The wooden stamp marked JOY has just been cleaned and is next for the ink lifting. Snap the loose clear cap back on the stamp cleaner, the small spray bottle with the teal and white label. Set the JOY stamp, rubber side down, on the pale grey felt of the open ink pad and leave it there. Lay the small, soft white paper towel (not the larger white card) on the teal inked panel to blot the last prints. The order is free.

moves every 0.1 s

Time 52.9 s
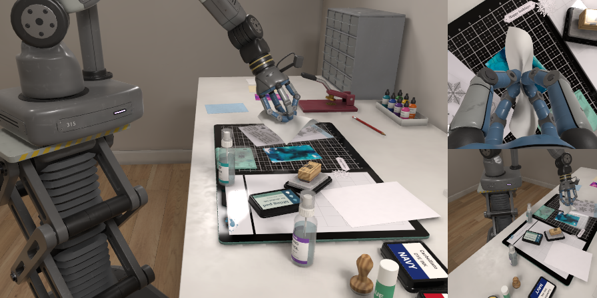C523 R539576485547584472413539469005t500490621i507500620m500508620r492500620e463484485

R507517496
R508522495
R506521496
R503519498
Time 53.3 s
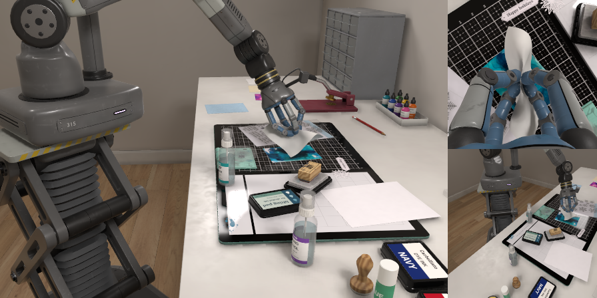C523 R543585483547584472413538469005t500490621i507500620m500508620r492500620e467492484

R501517499
R500516499
R499515500
R499514500
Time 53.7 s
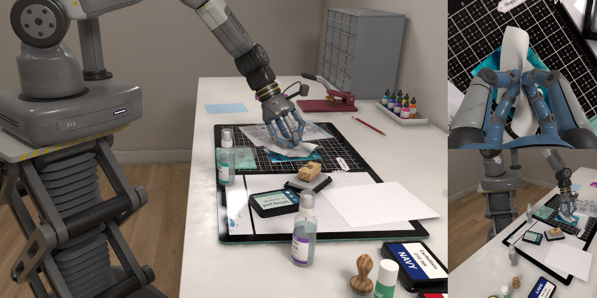C523 R543593483547584472413538469005t500490621i507500620m500508620r492500620e469498485

R499513500
R499508500
hold
hold
R499497499
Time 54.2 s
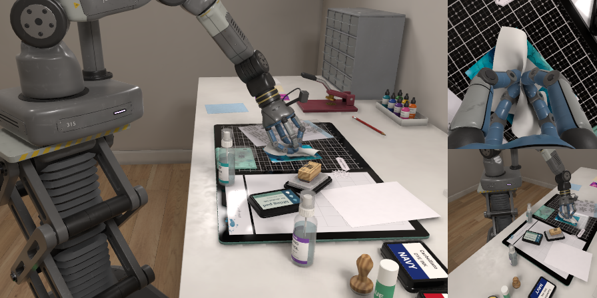C523 R544596483547584472413539469005t500490621i507500620m500508620r492500620e470501485

R500496499t500512492i485500489m500483488r518500488
R500496499t500502499i499500499m500497498r503500498
R501497499t500492501i512500503m500510502r490500502
R501497498t500490502i514500504m500512503r488500503
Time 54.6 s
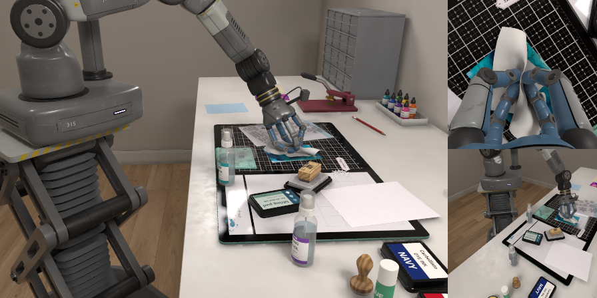C523 R544595483547584472413539469009t500488622i509500620m500510621r489500621e470500485

Rt500490502i514500504m500513503r488500503
R500497499t500494501i509500502r492500502
R500497499t500495500i506500500m500507500r493500500
R501498499t500496500i504500499m500506500r493500500
